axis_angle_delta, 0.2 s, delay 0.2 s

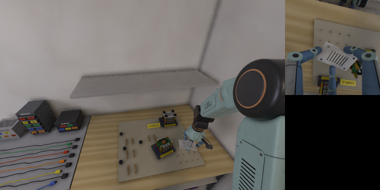R 385 -149 120, 1 0 -100, 33 95 0, 62, tips 0 -39 146, 35 20 146, -34 19 147. Base. Camera 56 195 734, 81 -14 -56, -17 -99 0

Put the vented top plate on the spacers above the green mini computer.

position: 3.0 6.2 2.1; rotation: 0.03 -0.04 1.00 15.8; gripper: 4.7; thumb: 0.0 0.6 -0.1; index: -0.9 -0.4 -0.2; middle: 0.9 -0.4 -0.2
base: 0.0 0.0 0.0
